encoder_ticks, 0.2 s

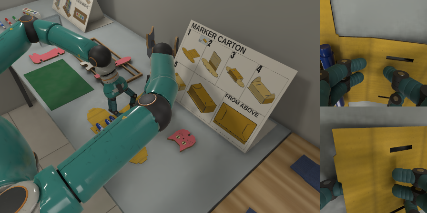R joints 126 29 -90 51 -67 92 47, 588 -10 14, -24 0 -97, -97 0 24, 44, tips 0 -31 129, 12 30 130, -12 30 131. L joints 116 61 -78 111 -89 66 77, 512 39 24, 12 -31 -94, 99 3 12, 24, tips 0 22 145, 12 -18 145, -12 -21 147. Torso joints 304. Base. Camera 158 -535 712, 47 52 -71, 74 -68 -1
3485,2376,1026,2624,1286,3098,2588,44,0,-31,129,12,30,130,-12,30,131,3371,2738,1161,3306,1031,2801,2924,24,0,22,145,12,-18,145,-12,-21,147,304,0,0,2048

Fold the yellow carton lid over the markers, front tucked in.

3489,2404,1023,2691,1273,3067,2623,44,0,-31,129,12,31,131,-12,30,131,3358,2718,1166,3239,1106,2829,2841,29,0,22,145,12,-26,148,-12,-21,147,304,0,0,2048
